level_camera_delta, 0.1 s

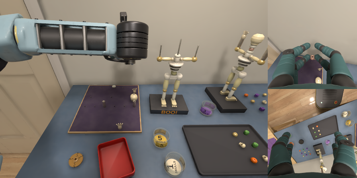R 375 105 127, 0 100 0, -94 0 34, 112, tips 19 -66 131, 19 66 131, -19 66 131, -19 -66 131. L -42 177 472, -17 41 89, 98 0 19, 10, tips 19 13 131, 19 -13 131, -19 -13 131, -19 14 131. Base. Head 20 37. Camera 403, 0 61 80, 100 0 0

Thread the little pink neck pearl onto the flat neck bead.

R500500500500500500500i500500500m500500500r500500500 L550454483500518500501t500500500i500500500m500503499r500497499 B500500500
